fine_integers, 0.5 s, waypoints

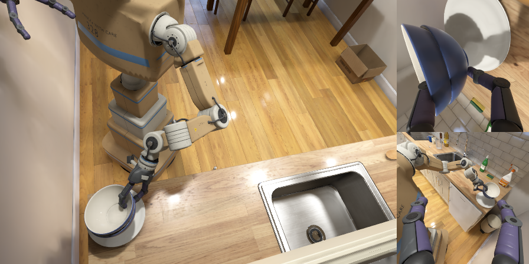R 282 13 1344, 2 90 -43, 99 4 14, 126, tips 0 -74 146, 0 74 147. L 516 425 1012, 75 4 -66, -63 33 -70, 13, tips 0 13 143, 0 -16 145. Camera 571 613 1788, -47 -16 -87, -52 85 12
28189,1274,134413,-14514,-16583,-10624,12610,0,-7438,14612,0,7363,14674,51618,42490,101174,-13838,19158,-5730,1290,0,1345,14294,0,-1604,14471

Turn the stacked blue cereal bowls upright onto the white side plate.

28128,1288,134421,-14489,-16586,-10637,12610,0,-7436,14613,0,7360,14675,51952,40813,98543,-17425,18282,-6876,0,0,-1490,12505,0,2042,12291
